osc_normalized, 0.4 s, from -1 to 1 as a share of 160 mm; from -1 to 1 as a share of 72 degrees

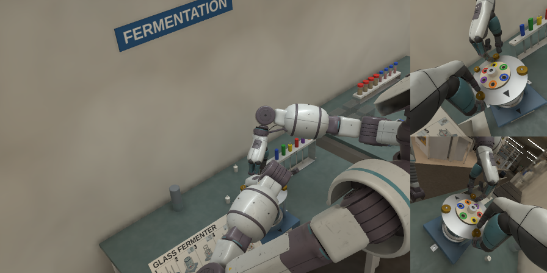R 677 -15 213, -1 1 -100, -35 94 2, 16, tips 21 32 153, 23 83 154, 9 54 92. L 558 104 210, 2 1 -100, -100 1 -2, 15, tips 22 -33 153, 23 -83 155, 9 -54 92. Base. Camera -386 929 1378, 70 -46 -55, -61 -78 -12

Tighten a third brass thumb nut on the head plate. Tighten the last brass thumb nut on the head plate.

[0.004, -0.006, -0.021, -0.002, -0.001, -0.389, 1.00, 0.002, 0.060, -0.012, 0.003, -0.056, -0.007, 0.000, 0.002, -0.009, 0.017, -0.004, -0.004, 0.002, 0.006, -0.385, 1.00, 0.015, -0.156, -0.047, 0.025, 0.158, -0.049, 0.000, 0.004, -0.018, 0.000, 0.000, 0.000]
